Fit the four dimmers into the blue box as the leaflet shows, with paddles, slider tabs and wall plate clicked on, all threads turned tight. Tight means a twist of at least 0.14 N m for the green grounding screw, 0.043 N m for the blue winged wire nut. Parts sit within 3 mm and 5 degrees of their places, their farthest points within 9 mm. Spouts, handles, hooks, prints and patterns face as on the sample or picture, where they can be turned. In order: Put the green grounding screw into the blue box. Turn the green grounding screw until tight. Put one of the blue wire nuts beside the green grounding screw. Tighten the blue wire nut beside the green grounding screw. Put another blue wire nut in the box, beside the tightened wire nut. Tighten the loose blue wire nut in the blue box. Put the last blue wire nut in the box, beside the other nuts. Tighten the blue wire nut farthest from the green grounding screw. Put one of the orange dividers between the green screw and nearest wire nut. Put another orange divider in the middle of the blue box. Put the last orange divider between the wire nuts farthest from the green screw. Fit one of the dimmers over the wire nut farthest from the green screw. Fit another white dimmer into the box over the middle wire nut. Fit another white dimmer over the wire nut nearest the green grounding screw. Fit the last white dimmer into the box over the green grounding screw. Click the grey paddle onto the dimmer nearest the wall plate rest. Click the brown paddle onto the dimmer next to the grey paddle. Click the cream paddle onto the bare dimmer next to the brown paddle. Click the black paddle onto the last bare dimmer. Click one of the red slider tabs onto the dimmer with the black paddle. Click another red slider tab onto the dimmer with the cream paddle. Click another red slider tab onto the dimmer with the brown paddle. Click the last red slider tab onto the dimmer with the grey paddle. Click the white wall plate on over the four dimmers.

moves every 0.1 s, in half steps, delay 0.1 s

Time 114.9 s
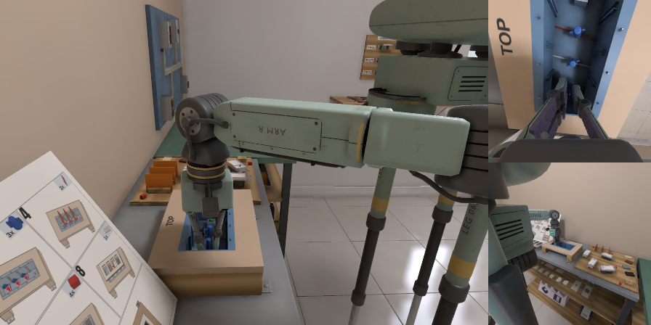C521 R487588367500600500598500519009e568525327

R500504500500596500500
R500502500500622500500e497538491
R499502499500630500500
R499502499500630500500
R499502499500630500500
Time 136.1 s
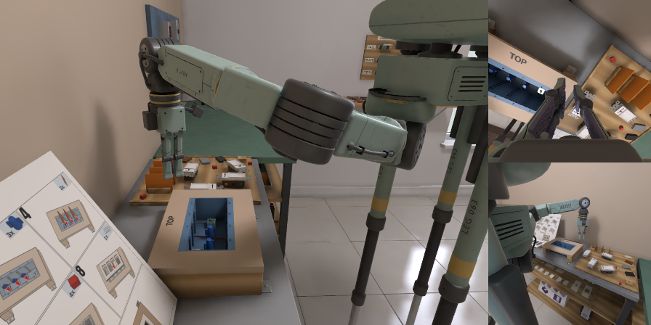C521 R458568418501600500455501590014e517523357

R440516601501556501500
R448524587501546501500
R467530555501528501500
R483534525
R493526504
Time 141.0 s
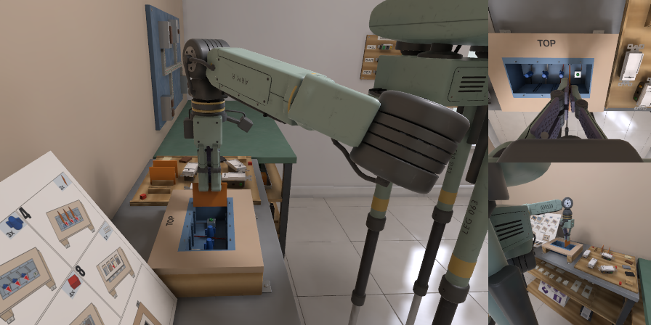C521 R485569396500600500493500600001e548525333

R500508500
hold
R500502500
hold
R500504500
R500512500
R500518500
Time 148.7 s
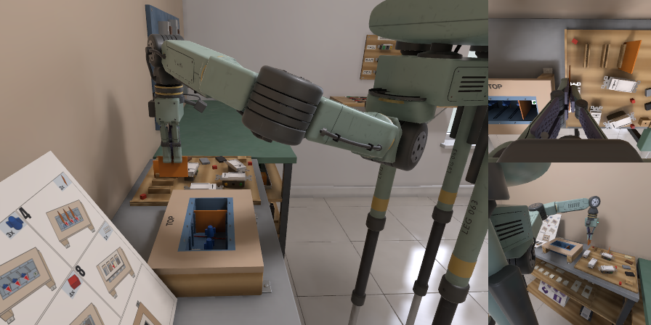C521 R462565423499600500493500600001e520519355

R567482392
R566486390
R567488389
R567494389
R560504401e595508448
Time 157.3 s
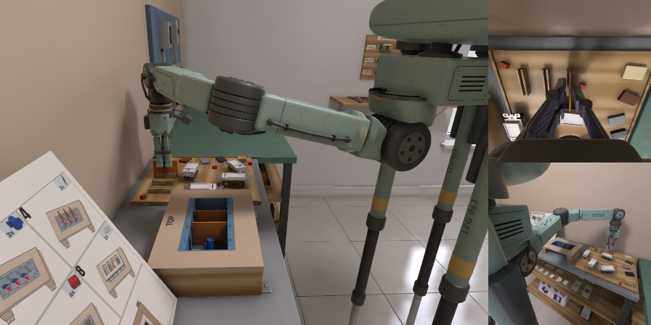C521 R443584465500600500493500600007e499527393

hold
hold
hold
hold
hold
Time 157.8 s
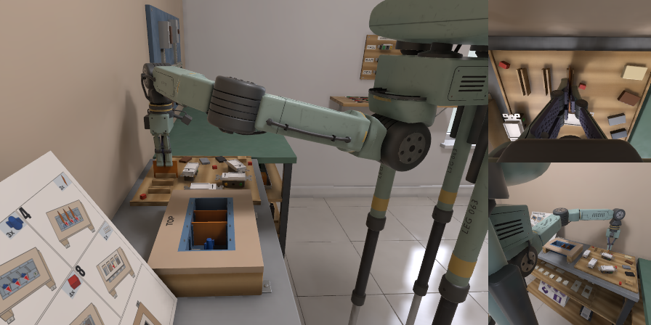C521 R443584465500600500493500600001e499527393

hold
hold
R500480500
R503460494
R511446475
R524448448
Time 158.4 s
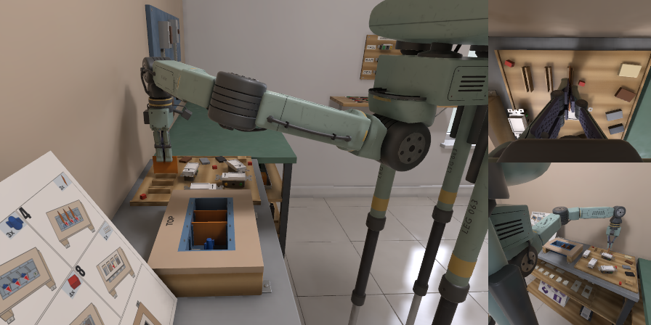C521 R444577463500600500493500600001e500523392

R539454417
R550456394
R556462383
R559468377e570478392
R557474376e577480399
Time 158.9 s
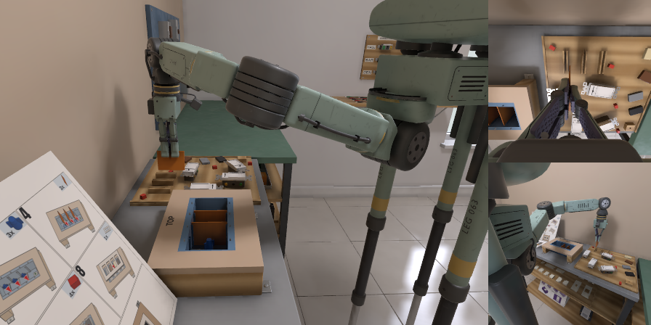C521 R457566437499600500493500600001e513517366

R557476379
R559478377
R559482375
R559486375
R559488375
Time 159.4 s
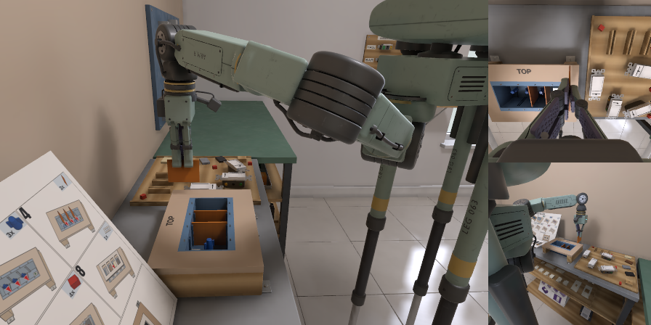C521 R471561406499600500493500600001e536516344

R560492373
R557498376
R553510389
R546520401e587522462
R529530438e554518478
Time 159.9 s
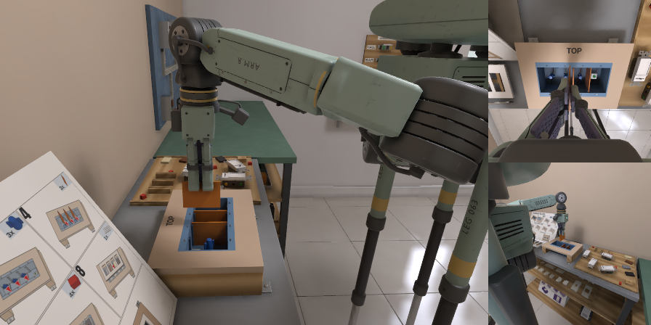C521 R484561379499600500493500600001e556521331

R513532470
R504526493
R501514499
R500506500
hold
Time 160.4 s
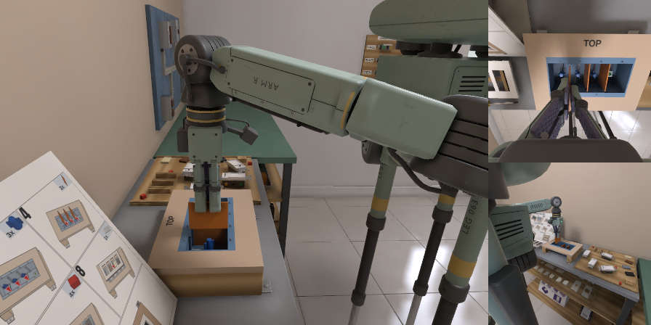C521 R487567373500600500493500600001e563524328

hold
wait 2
R499508501
R497514500
R497518500
R500514500
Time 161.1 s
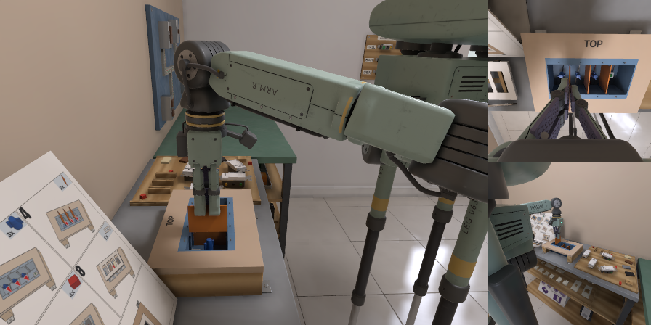C521 R487570373500600500493500600001e563525328

R501508501
R500504500
hold
hold
R500510500
R500518500
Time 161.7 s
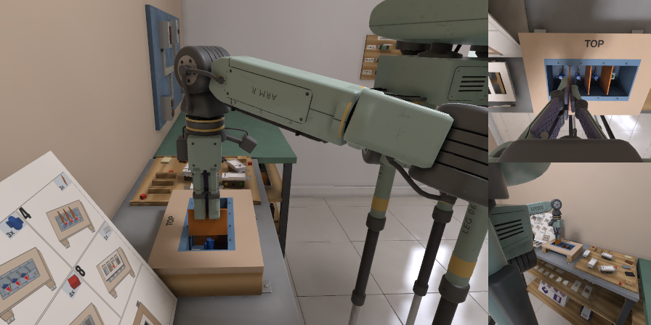C521 R487571373500600500493500600001e563526328

R500518500
hold
hold
hold
R500520500
R500536500
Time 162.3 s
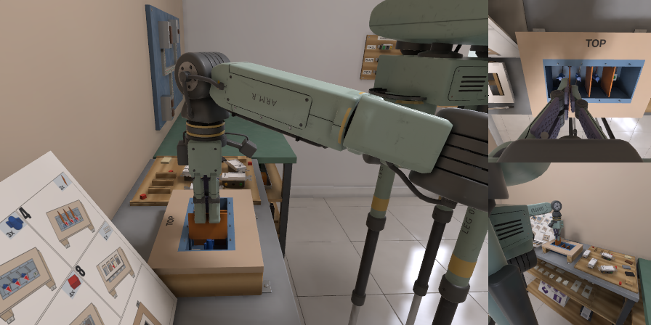C521 R487573373500600500493500600001e563528327

R500552500
R500554500
R500550500
R500540500
R500526500
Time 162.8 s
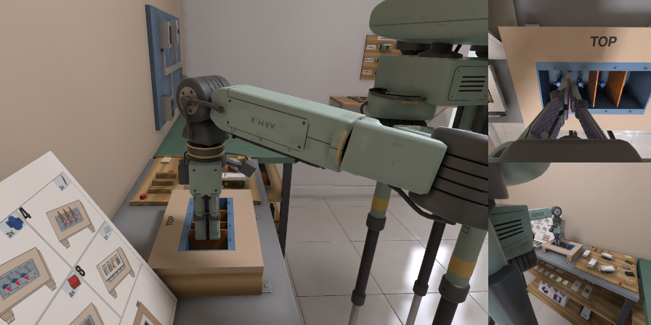C521 R487584373500600500493500600001e563533326

hold
hold
R500504500
R500502500500500500510
R500500500500500500508
hold
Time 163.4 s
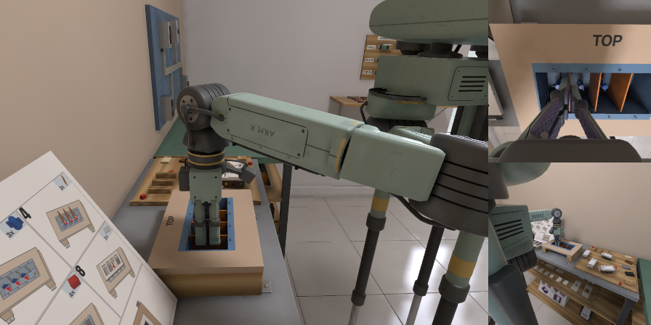C521 R487585373500600500493500600004e564533326

hold
R500496500
R500480500
R499462501
R499454507500492500500
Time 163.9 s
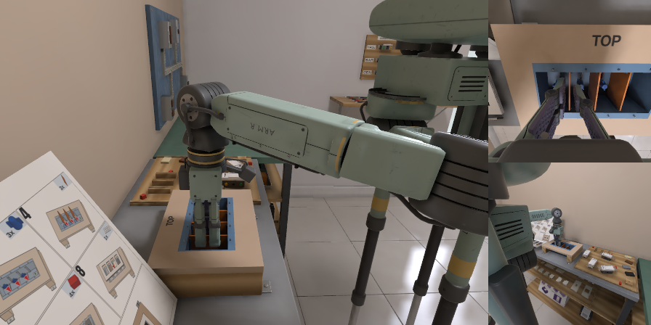C521 R487582373500600500493500600014e563531326

R497454520500482500540
R491462551500462500540
R485468585500440500540
R481478609500420500540
R479482621500406500540
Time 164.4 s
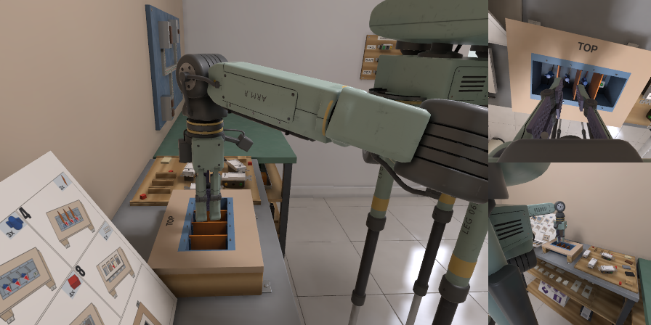C521 R485572385500600500462500592032e554521332

R478490629503400500540e419450557
R478492629501398501533e412474559
R478500626501400501500e405500560
R479506624501404501500e402522560
R481514612503418500500e416518560
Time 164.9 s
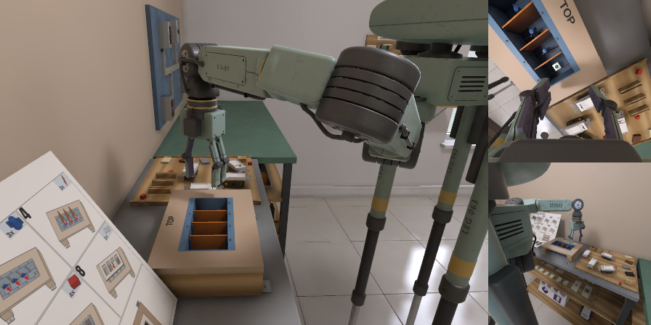C521 R479570417500600499405500531077e531515347

R484520592503436500500e437504556
R490526555501464501500
R497528523
R499522504
R500512500
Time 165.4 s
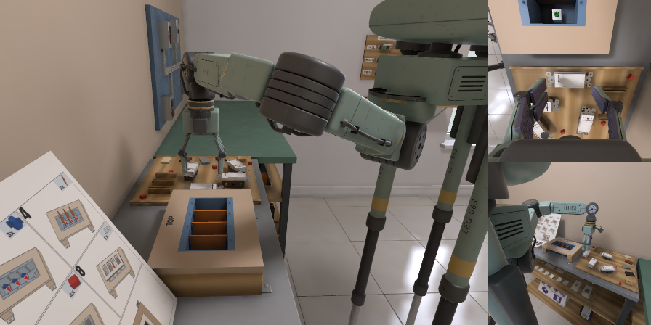C521 R476575434500600499400500493078e522516356

R500504500
hold
hold
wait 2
R499516499
R500530497
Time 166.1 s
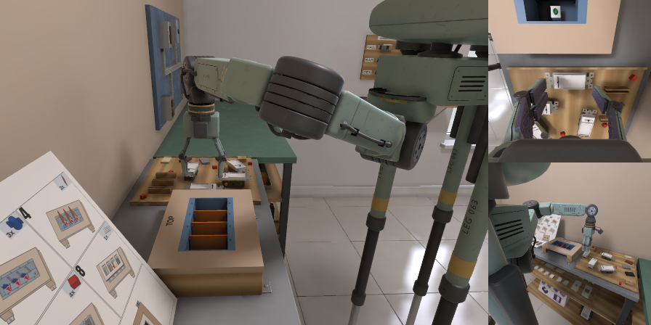C521 R476577434500600500400500494078e522517355

R500540497
R500538500
R501528501
R500514500500500500482
R499504499
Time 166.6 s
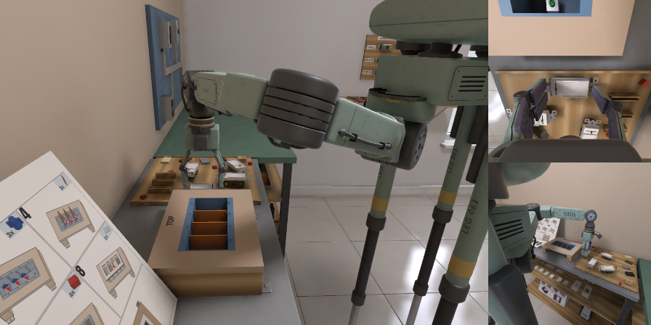C521 R476586434500600500400500494078e520521355

R500502500
R500502500
hold
hold
R500480500
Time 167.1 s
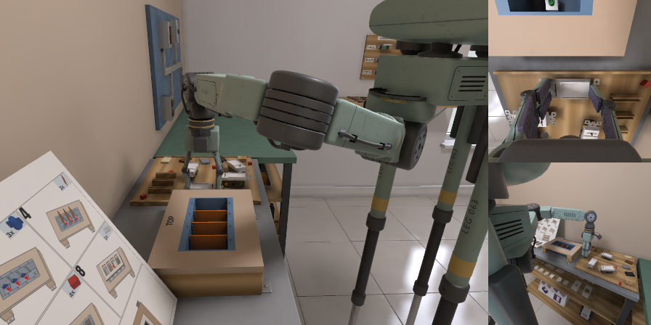C521 R476586433500600500400500494066e520521355

R500456500
R500430500
R501418499e507482501
R503428486e506504492
R506448466e514508480
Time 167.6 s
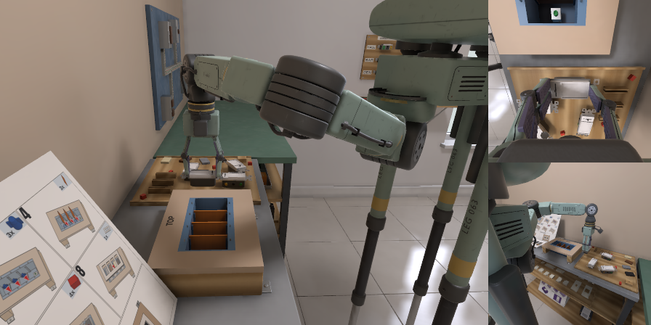C521 R476572433499600500400499494066e522517355

R510464431
R516470400
R521478379e587496434
R521484370e594498436
R522488369
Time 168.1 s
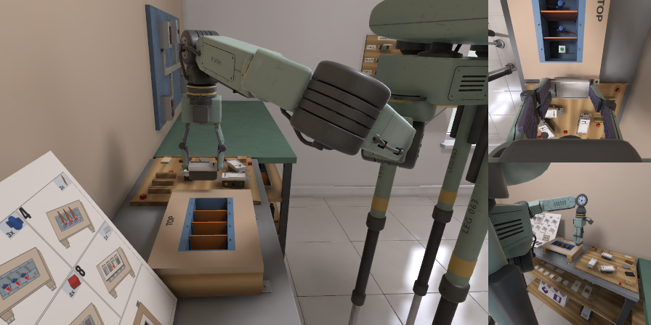C521 R480563411499600501400499494066e539518340

R522492369
R521500370
R521504370
R519512383e577510472
R516520403e562508481
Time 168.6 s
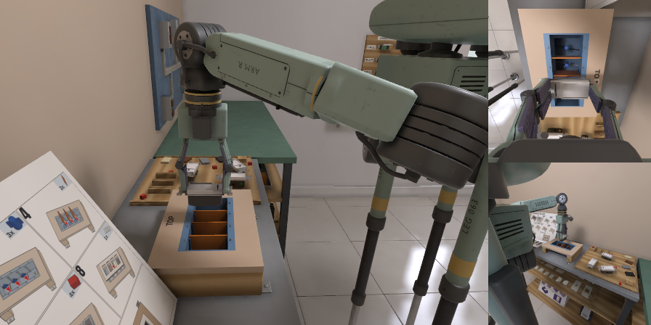C521 R485562381500600501400500494066e557523330

R509528441
R504530473
R500522494
R500514500
R500506500500498500500
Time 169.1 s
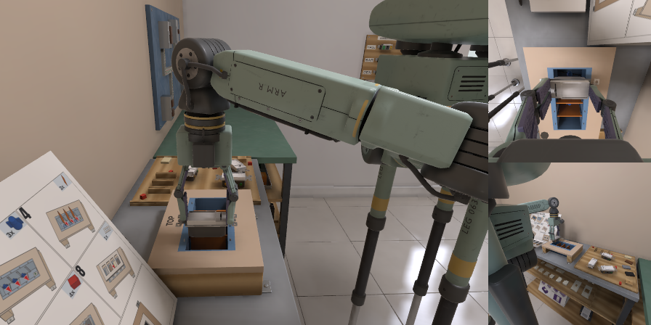C521 R487568367500600500400500494066e566526327

hold
hold
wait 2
R500510500
R500522500
R499534499
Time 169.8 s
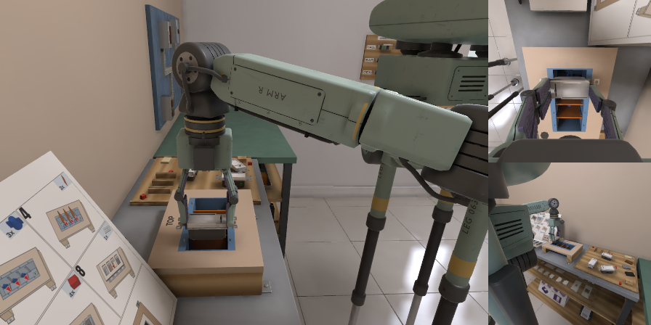C521 R487571367500600500400500493066e566527326

R500538500
R500532500
R500522500
R500512500
hold
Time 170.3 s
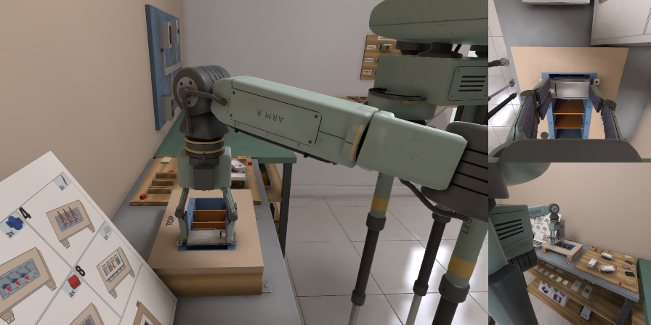C521 R487578367500600500400500493066e567531326

hold
R500498500
hold
R500500500
R500502500500500500510
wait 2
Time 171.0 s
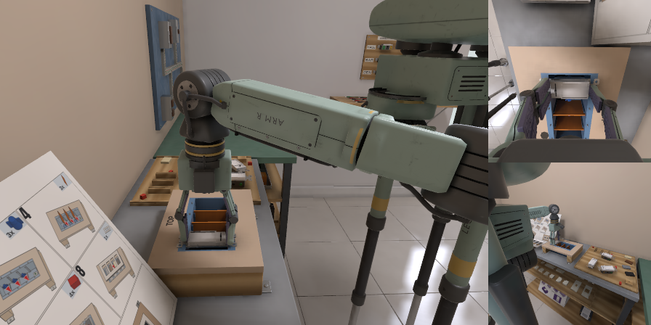C521 R487579367500600500400500493070e567531326

hold
R500498500
R500482500
R500466506500500500503
R504458530
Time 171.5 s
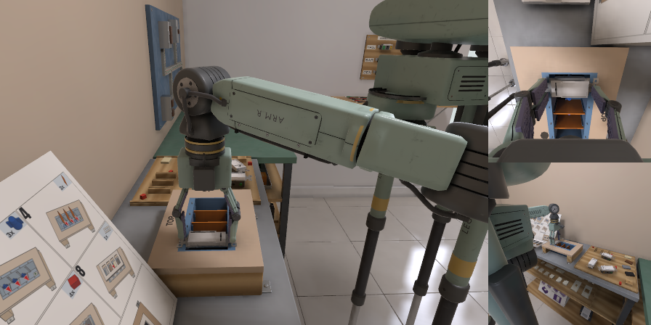C521 R487575367500600500400500493078e566529326

R505464559500502500500
R508472593
R510478619
R512486632500502500500
R513492633501504499500
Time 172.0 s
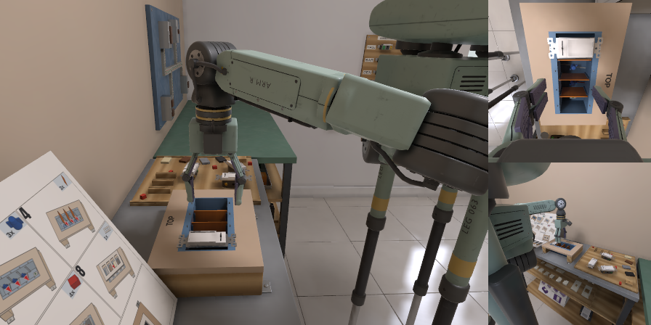C521 R489568391500600499400500494079e556521331

R513496633501504499500
R513500633
R513504633501502501500
R513508633501504501500e403502564
R512512634e399510574
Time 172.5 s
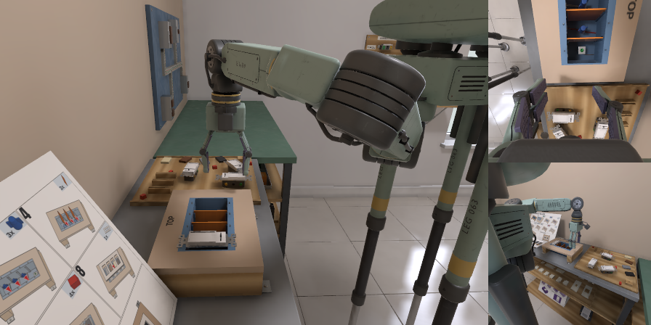C521 R493568421499600499400499496079e539515342

R510516633501502499500e405504583
R512524620501502499500e423490584
R511530602e432512573
R505536562e449540542
R503536531e467544518
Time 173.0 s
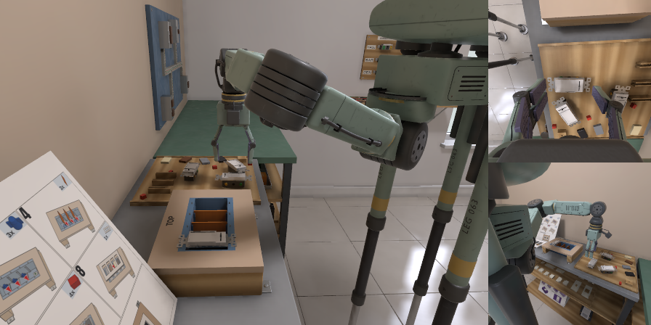C521 R496574451500600499400500498079e517515362

R500526506
R500512500
hold
R500502500
hold
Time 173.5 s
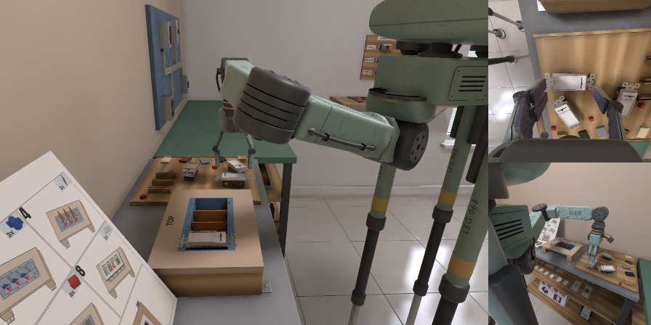C521 R496578453500600500400500498079e513521364

hold
hold
R500512500
R499524499
R499532499500502500500
R500530500
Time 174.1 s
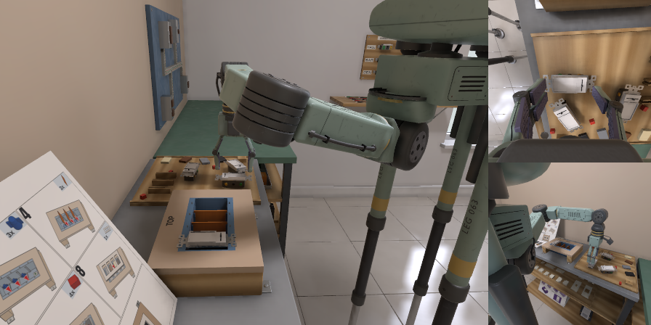C521 R495583453500600500400500499079e512523364

R500522500
R500512500500500500482
R500506500
hold
hold
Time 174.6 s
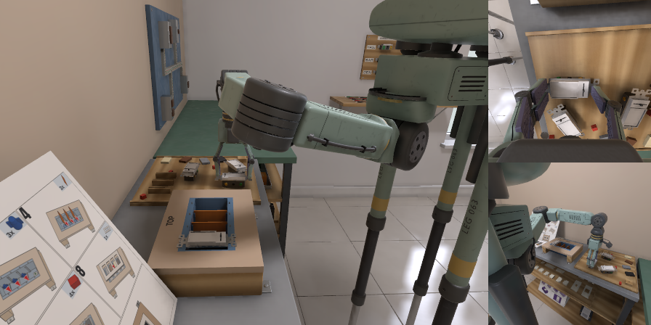C521 R496586453500600500400500499069e512525364

hold
hold
hold
hold
R500478500
R500456500500498500500
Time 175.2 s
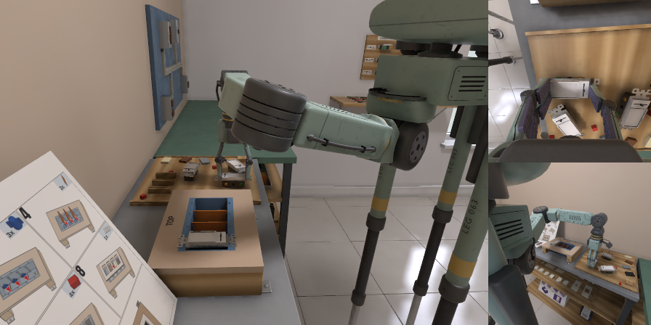C521 R496586453500600500400500499066e512524364

R499442496500492500500
R499440487500480500500
R496446462500448500500
R493454433500418500500
R491464414500396500500e558488440
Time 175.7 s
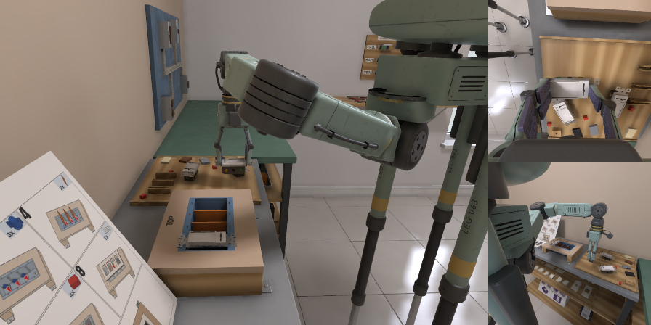C521 R495573450500600500402500482066e516517362

R489472409500388500500e560498438
R486480409499384499500e563494444
R489482412499386499500e560498449
R489484412499384499500e564492454
R489484412500384500500e568486461
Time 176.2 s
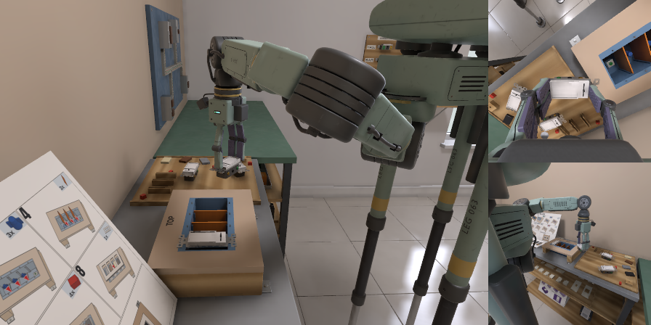C521 R492566425500600500468500405066e535515344

R488486414499384501500e562494464
R491488416499386501500e560494469
R488490414499384499500e561488474
R489492409499384499500e557498475
R489494407500384500500e557498478
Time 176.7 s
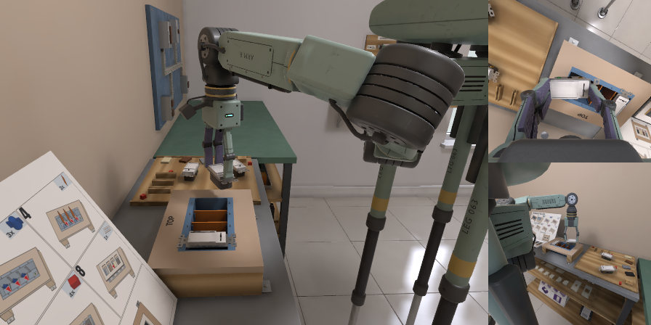C521 R489562403500600500565500424066e552513336

R489498407500388500500e558492482
R488504408500396500500e545508481
R489514415500410500500e535516482
R493524442499444499500e523516486
R497528472497478500500
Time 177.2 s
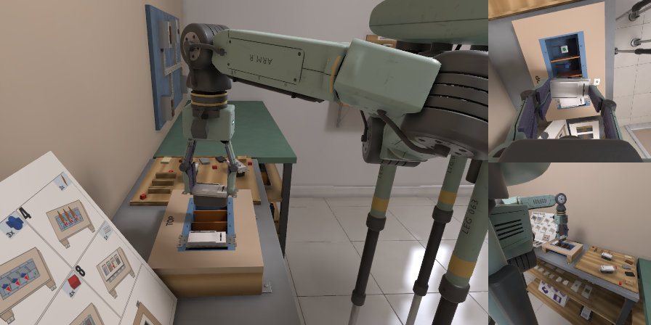C521 R487563382500600501600500497066e561515332

R499522496
R500514500
hold
hold
hold
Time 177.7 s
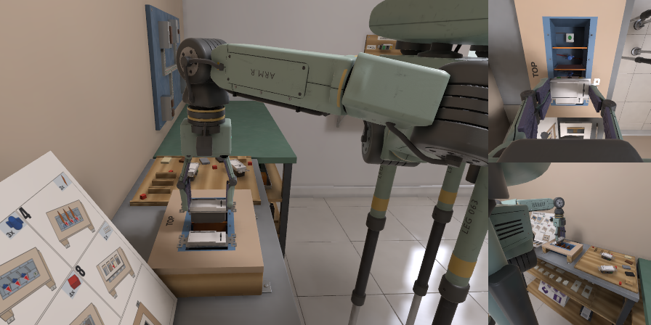C521 R487568378500600500600500507066e563516331

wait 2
R499512501
R499526501
R500540500
R500542500
R500536500
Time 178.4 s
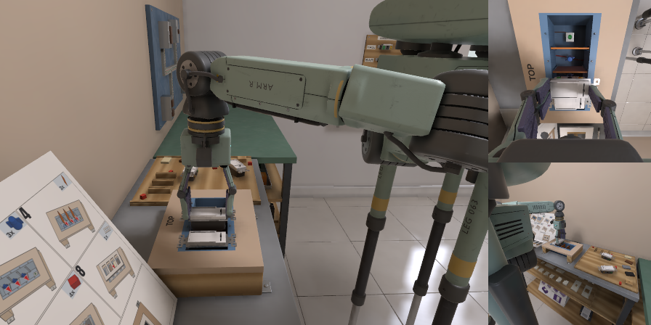C521 R486574378500600500600500507066e562518330

R501526501
R500514500
hold
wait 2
R500500500
R500502500500500500510
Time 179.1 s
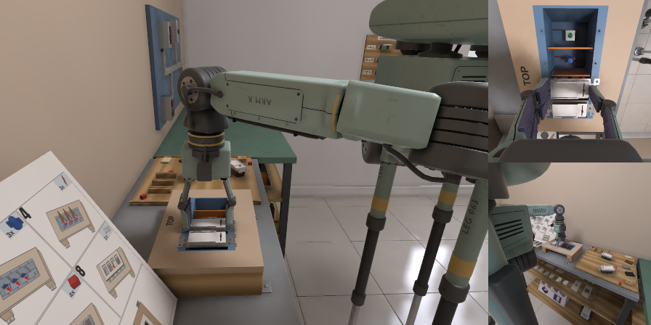C521 R486579378500600500600500507066e562520329

hold
hold
hold
R500498500
R501482501
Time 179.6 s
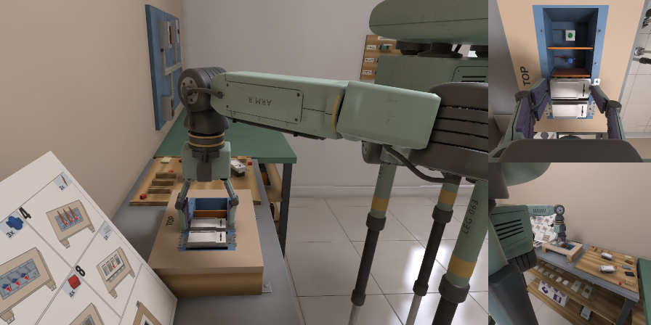C521 R486579378500600500600500507076e562521329

R500464506500504500503
R491456531500518500500
R483462562500536500500
R474472596500552500500
R467478620500566500500e399500543
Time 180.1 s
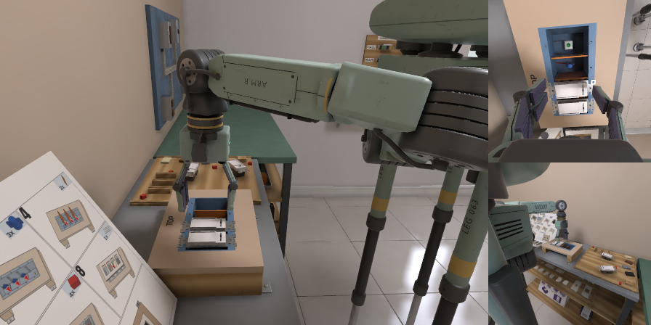C521 R484571387500600500599500490079e554517334

R464484631500574500500e388506554
R462490636500580500500
R464496631500578500500
R464500634500580500500
R462504636501580501500
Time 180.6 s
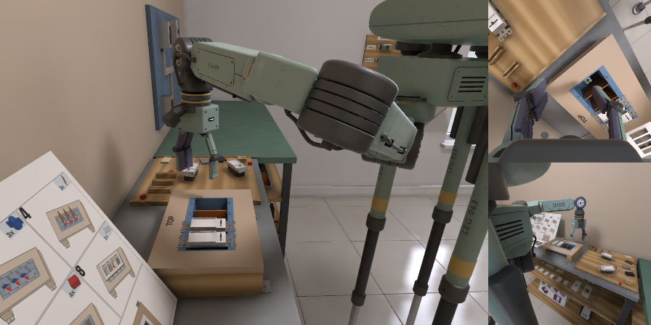C521 R475568420500600499572499430079e526518351

R464508634501580501500
R464512634503578500500
R464518634501574501500e421528608
R465526621501564501500
R471534602501552501500
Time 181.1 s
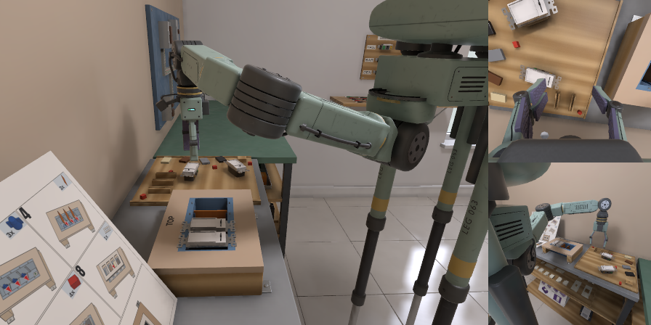C521 R466570454500600499512499401079e505523377

R480538568501532501500
R490538532
R494528506
R499514499
R499504499
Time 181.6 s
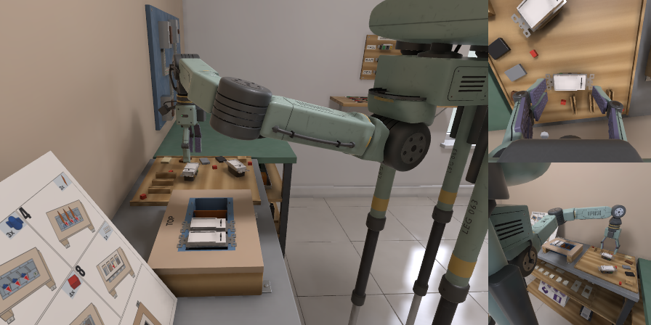C521 R462578466500600500493500400079e501527385

hold
hold
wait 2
R500512500
R499526499
R499534499
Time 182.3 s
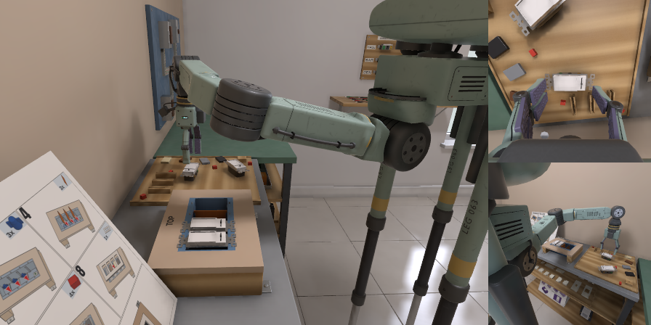C521 R462580466500600500493500400079e501528385

R500532500
R500522500
R500512500500500500482
R500506500
hold
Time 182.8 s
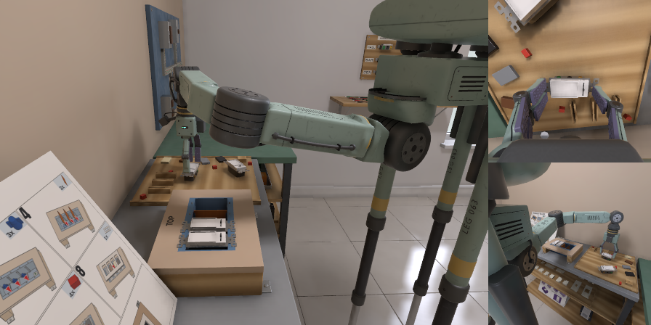C521 R462586466500600500493500400078e500531384

R500502500
hold
hold
hold
hold
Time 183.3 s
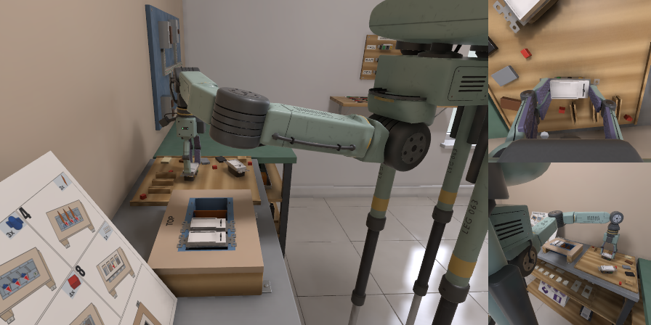C521 R462586466500600500493500400066e500531384

R500482500
R500464497500498500500
R506450480500486500500
R513452459500470500500
R522452425500450500500
R530454400500436500500
